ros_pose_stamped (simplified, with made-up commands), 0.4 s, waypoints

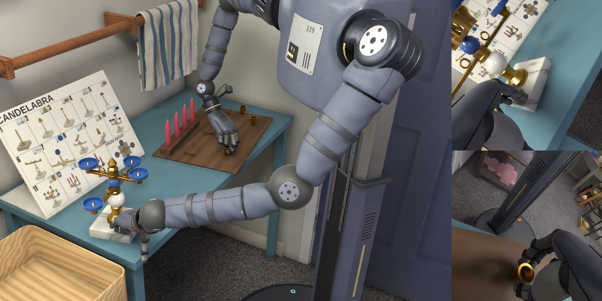R 101 -438 38, 0 0 -100, -34 94 0, 21, tips 15 28 124, 24 64 125, 6 64 125, -10 40 65, -21 39 59. L 527 -69 33, 12 -16 -98, -13 98 -17, 96, tips 15 12 123, 21 -99 126, 4 -106 125, -13 -107 122, -28 -104 102. Base. Camera 735 935 882, -36 -79 -49, -91 40 3
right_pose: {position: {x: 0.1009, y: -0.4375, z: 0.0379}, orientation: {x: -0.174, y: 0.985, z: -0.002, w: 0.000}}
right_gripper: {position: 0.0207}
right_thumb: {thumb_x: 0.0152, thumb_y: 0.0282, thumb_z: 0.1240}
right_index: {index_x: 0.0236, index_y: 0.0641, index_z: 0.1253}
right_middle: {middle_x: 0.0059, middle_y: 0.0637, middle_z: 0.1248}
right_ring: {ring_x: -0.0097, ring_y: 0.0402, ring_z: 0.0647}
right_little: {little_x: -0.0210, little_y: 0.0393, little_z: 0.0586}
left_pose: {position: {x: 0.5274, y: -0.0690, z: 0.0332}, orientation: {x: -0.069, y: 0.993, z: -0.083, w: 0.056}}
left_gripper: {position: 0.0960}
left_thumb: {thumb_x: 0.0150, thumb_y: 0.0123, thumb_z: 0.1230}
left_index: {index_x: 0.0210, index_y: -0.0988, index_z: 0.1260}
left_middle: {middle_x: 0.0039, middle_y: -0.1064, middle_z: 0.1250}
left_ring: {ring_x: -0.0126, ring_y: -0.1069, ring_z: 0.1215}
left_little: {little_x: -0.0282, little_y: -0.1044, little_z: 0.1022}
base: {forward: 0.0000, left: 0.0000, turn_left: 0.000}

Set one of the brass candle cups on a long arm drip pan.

right_pose: {position: {x: 0.1019, y: -0.4375, z: 0.0450}, orientation: {x: -0.176, y: 0.984, z: 0.002, w: 0.001}}
right_gripper: {position: 0.0057}
right_thumb: {thumb_x: 0.0162, thumb_y: 0.0417, thumb_z: 0.1205}
right_index: {index_x: 0.0228, index_y: 0.0578, index_z: 0.1235}
right_middle: {middle_x: 0.0059, middle_y: 0.0567, middle_z: 0.1228}
right_ring: {ring_x: -0.0097, ring_y: 0.0401, ring_z: 0.0604}
right_little: {little_x: -0.0209, little_y: 0.0394, little_z: 0.0553}
left_pose: {position: {x: 0.5266, y: -0.0667, z: 0.0285}, orientation: {x: -0.074, y: 0.993, z: -0.074, w: 0.053}}
left_gripper: {position: 0.0959}
left_thumb: {thumb_x: 0.0150, thumb_y: 0.0120, thumb_z: 0.1231}
left_index: {index_x: 0.0217, index_y: -0.0923, index_z: 0.1273}
left_middle: {middle_x: 0.0039, middle_y: -0.1060, middle_z: 0.1256}
base: {forward: 0.0000, left: -0.0001, turn_left: 0.000}
